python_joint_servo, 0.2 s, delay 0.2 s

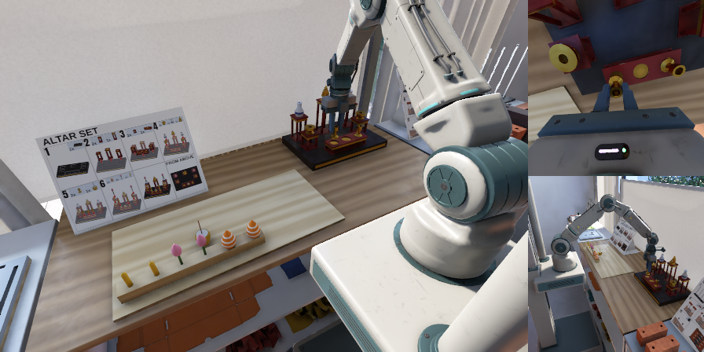R joints 9 46 -13 88 13 48 -17, 610 -173 132, -1 0 -100, -17 -99 0, 21. Torso joints 518. Base. Camera -99 413 587, 74 -30 -60, -41 -91 -6
arm.servo_j([0.151, 0.804, -0.229, 1.536, 0.222, 0.832, -0.296])
arm.gripper.move(0.021)
torso.move(0.518)
base.move(0.000, 0.000, 0.000)

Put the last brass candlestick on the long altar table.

arm.servo_j([0.154, 0.822, -0.227, 1.538, 0.226, 0.811, -0.300])
arm.gripper.move(0.017)
